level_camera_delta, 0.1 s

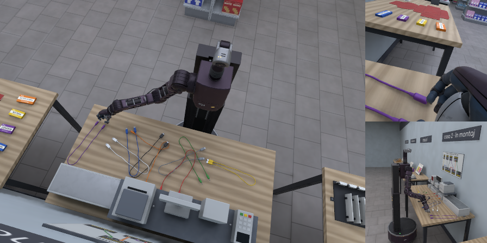R -459 1354 626, -21 88 -42, -89 0 46, 15, tips 14 20 90, 14 59 91, 5 36 63, -8 34 55, -18 33 50. Base. Camera 2210, 5 90 43, 100 -6 0

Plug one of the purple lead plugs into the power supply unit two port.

R493531487500502501500t501500500i500500500m500500500r500500499l500500500 B500500500
